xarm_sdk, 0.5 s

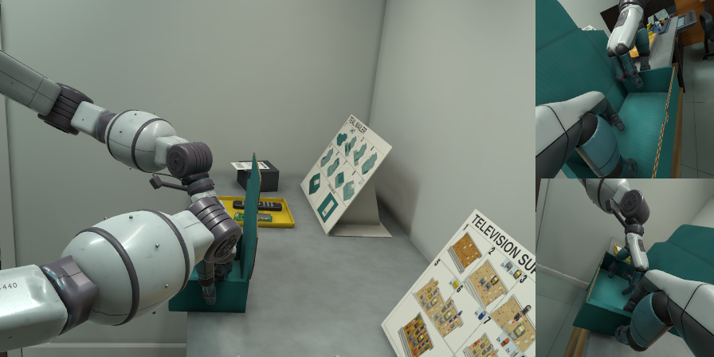R 657 -124 871, 7 17 -98, 41 90 18, 4, tips 21 37 153, 25 68 155, 9 54 91. L 679 27 842, -2 -2 -100, -57 82 -1, 37, tips 21 -19 153, 21 -99 154, 9 -54 91. Base. Camera 461 -1100 1439, 27 91 -31, 96 -26 8
right.set_servo_cartesian([656.5, -124.1, 871.4, 169.5, -0.2, 155.7])
right.set_gripper_position(31)
right.move_thumb(21.0, 36.7, 153.3)
right.move_index(24.7, 68.4, 155.5)
right.move_middle(8.5, 54.4, 91.2)
left.set_servo_cartesian([679.2, 26.8, 842.5, -179.7, -1.3, -145.4])
left.set_gripper_position(265)
left.move_thumb(21.1, -19.0, 152.6)
left.move_index(20.9, -98.5, 154.2)
left.move_middle(8.6, -54.3, 91.3)
base.move(0.0, 0.0, 0.0)

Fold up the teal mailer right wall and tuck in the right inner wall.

right.set_servo_cartesian([658.0, -124.7, 858.1, 169.8, -0.7, 155.6])
right.set_gripper_position(0)
right.move_thumb(24.1, 64.1, 145.2)
right.move_index(28.9, 43.2, 144.6)
right.move_middle(8.6, 54.7, 86.3)
left.set_servo_cartesian([675.9, 28.3, 823.5, -181.4, -1.6, -145.7])
left.set_gripper_position(269)
left.move_thumb(21.5, -17.9, 152.9)
left.move_index(22.0, -97.9, 154.3)
left.move_middle(8.6, -54.3, 91.5)
base.move(0.0, 0.1, 0.0)
